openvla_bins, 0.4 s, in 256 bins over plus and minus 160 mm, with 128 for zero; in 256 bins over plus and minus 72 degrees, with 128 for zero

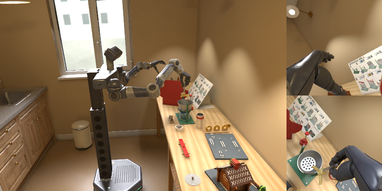R 355 -92 1769, 4 93 36, 92 -17 35, 3, tips 15 37 124, 23 55 125, 6 55 125, -10 43 56, -22 42 51. L 194 -293 2197, 75 48 46, -58 81 9, 96, tips 15 12 123, 21 -106 124, 4 -106 125, -13 -107 122, -28 -104 102. Base. Camera 942, -4 -93 -37

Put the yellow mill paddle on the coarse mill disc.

145 147 186 127 115 123 0 128 128 128 128 128 128 128 128 128 128 128 128 128 128 128 128 128 129 128 128 128 255 128 128 128 128 128 128 128 128 128 128 128 128 128 128 128 128 128 128
